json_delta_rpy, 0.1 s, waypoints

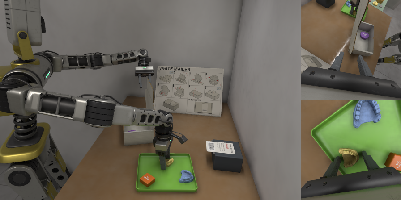R 565 -235 18, 6 -3 -100, -52 -86 0, 66. L 578 232 194, -7 -66 -75, -100 7 3, 43. Base. Camera 336 -946 641, 21 89 -41, 97 -23 -1

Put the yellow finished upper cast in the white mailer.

{"right": {"position": {"x": 0.0, "y": -0.1, "z": 0.0}, "rotation": {"roll": 0.0, "pitch": 0.0, "yaw": -0.1}, "grip": 0.36}, "left": {"position": {"x": -0.2, "y": -0.1, "z": -0.4}, "rotation": {"roll": 0.0, "pitch": 0.2, "yaw": 0.2}}, "base": {"forward": 0.6, "left": 0.0, "turn_left": 0.0}}
